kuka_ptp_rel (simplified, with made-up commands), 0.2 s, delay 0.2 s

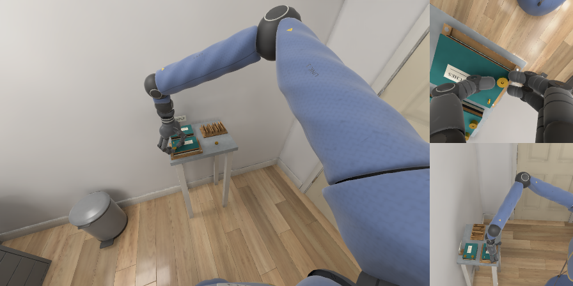R joints 112 5 -116 93 -65 20 50, 751 129 47, 0 0 -100, -61 79 0, 23, tips 0 -23 158, 15 22 160, -15 22 160. Torso joints 564. Base. Camera 141 -14 589, 75 -10 -65, -13 -99 0

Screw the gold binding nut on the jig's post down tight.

PTP_REL {A1 2.18, A2 -1.35, A3 -3.27, A4 0.30, A5 3.83, A6 1.89, A7 -20.82}
